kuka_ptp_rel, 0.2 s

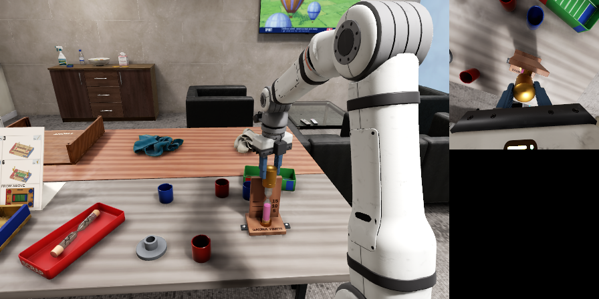R joints 11 15 107 0 58 163, 526 -91 208, 1 0 -100, 11 -99 0, 41. Torso joints 429. Camera -94 324 620, 83 -36 -42, -39 -92 1

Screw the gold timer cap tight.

PTP_REL {A1 0.03, A2 -0.01, A3 -0.01, A4 0.01, A5 0.14, A6 -0.06}
GRIP(57.8)
